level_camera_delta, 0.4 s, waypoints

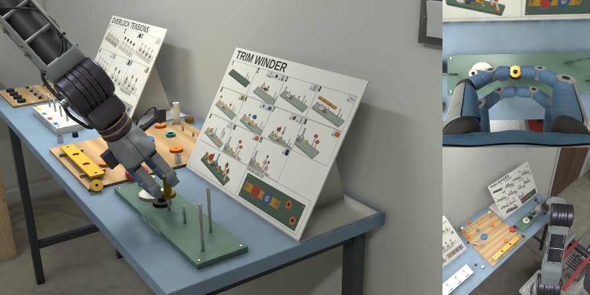R -131 452 1000, 43 87 25, 52 -1 -86, 10, tips 18 -14 131, 18 12 131, -18 6 128, -18 -6 128. Base. Camera 1335, -2 35 94, 100 4 0

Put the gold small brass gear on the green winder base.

R500507500500500500490t500506497i500491495m500497498r500502499 B500500500
